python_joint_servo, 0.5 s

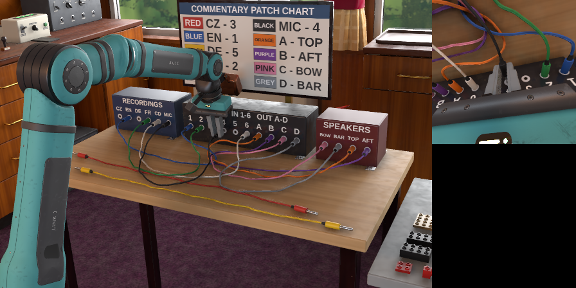R joints -13 13 93 1 61 -4, 814 180 60, 22 7 -97, -29 96 0, 13. Camera -293 -977 648, 64 68 -36, 71 -70 -5
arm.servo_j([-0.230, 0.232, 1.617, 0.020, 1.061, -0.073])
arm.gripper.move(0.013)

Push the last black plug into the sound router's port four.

arm.servo_j([-0.231, 0.272, 1.565, 0.019, 1.074, -0.071])
arm.gripper.move(0.000)
